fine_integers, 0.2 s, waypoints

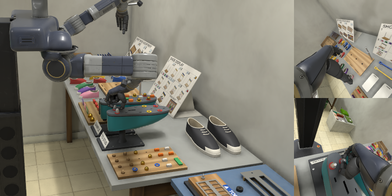R 348 13 155, -4 3 -100, -68 73 5, 7, tips 17 31 107, 18 61 109, 6 45 62, -10 42 56, -22 42 51. L 539 559 429, -1 0 -100, -34 -94 0, 96, tips 15 12 123, 21 -106 124, 4 -106 125, -13 -107 122, -28 -104 102. Base. Camera -43 -1451 753, 33 88 -33, 94 -33 6
34802,1253,15517,11451,-29025,-712,738,1669,3095,10691,1808,6120,10863,635,4547,6235,-1024,4227,5593,-2189,4180,5121,53923,55886,42884,30898,-5489,-76,9600,1506,1198,12309,2108,-10567,12423,400,-10621,12529,-1252,-10688,12155,-2814,-10438,10221,0,0,0

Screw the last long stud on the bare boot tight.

34777,1295,15502,17515,-25694,-620,1154,1671,2812,10660,1825,6355,10876,637,4550,6226,-1037,4211,5574,-2113,4093,5216,53904,55870,42865,30881,-5510,-67,9600,1506,1198,12309,2108,-10567,12423,400,-10621,12529,-1252,-10688,12155,-2814,-10439,10221,48,17,-7
